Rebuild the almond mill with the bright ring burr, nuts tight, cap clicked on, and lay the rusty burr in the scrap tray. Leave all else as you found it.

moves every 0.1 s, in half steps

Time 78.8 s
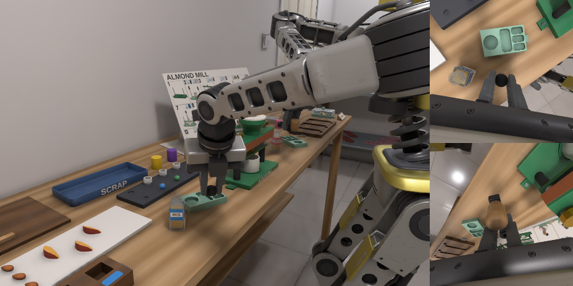C518 R557566494490593536404501470015e558487540 L495575401493593537598500520021e548500333

R511590515502518502500 L497576494e479506514
R504584504 L498558500
R500578500 L500538500
R500558498500500500500 L502518500
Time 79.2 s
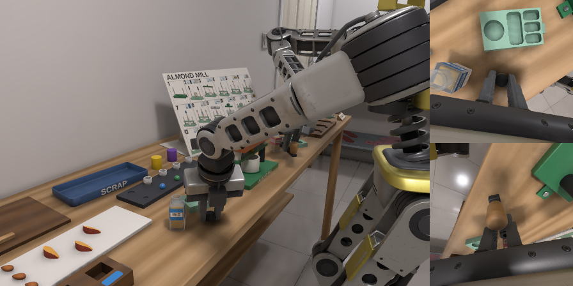C518 R559584496492592538402501478015e555499538 L495588400492593537598500521021e544501336

R500538500
R500518500
hold
hold
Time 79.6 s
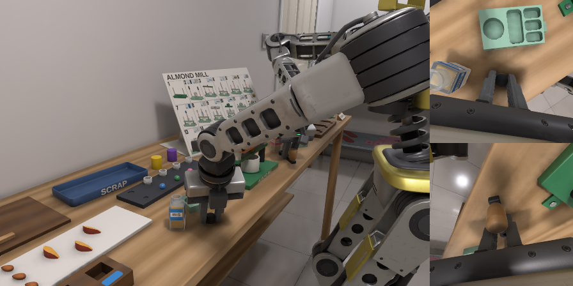C518 R559589496492592538402500478015e554503537 L495589400492593537598500521021e544501336

hold
R500504500500500500517 L500502500500500500513
hold
hold
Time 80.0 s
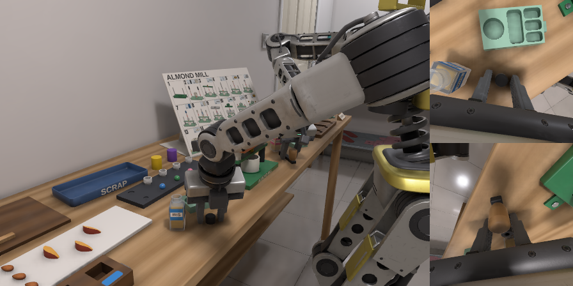C518 R559589496492592538402501478032e555503537 L495589400491593537598501521034e544501336

hold
R496492498 L500492500
R496474498e498476500 L500474500
R498448500500504502500 L498448502e517494486
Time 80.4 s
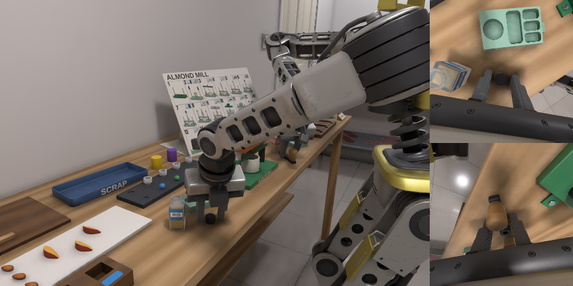C518 R559587496492592538402501478032e554501537 L495587400492593537598500521034e545501335

R498424498498510504500 L498426502
R491422495495528511500 L503418506498510502500
R483436490488558521500 L505420516495528509500
R477450486482582528503 L511436531490550517500
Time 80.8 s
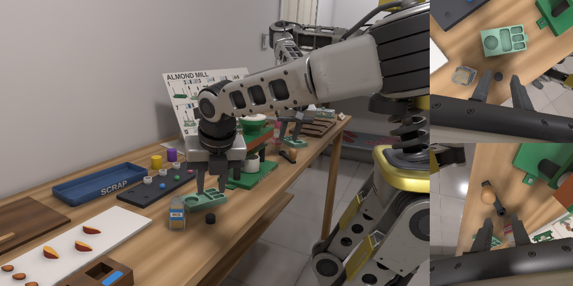C518 R557572494492593536400491501032e557492541 L496570402492593536599503512034e549499333

R472456484480592528500e516482519 L516458545484574524500
R472456484482594526500 L521472552482588528500
R472456484482596526500 L521476552482592526500
R472456484482596524500 L521476552482594524503
